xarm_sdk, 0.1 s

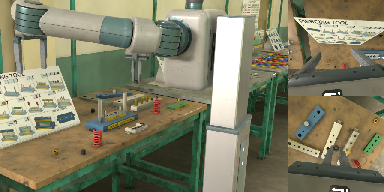R 540 -464 142, 1 -1 -100, -99 -11 -1, 23. L 648 257 300, 0 0 -100, 0 -100 0, 128. Base. Camera -439 1418 579, 43 -87 -24, -89 -45 3
right.set_servo_cartesian([540.5, -463.7, 141.7, -179.6, -0.4, -83.7])
right.set_gripper_position(153)
left.set_servo_cartesian([648.1, 256.6, 299.6, -179.9, 0.2, 0.1])
left.set_gripper_position(850)
base.move(0.0, 0.0, 0.0)

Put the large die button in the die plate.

right.set_servo_cartesian([522.4, -384.3, 156.5, -180.1, 0.2, -81.2])
right.set_gripper_position(0)
left.set_servo_cartesian([648.0, 256.7, 299.7, -180.0, 0.1, 0.1])
base.move(0.2, 0.0, 0.0)
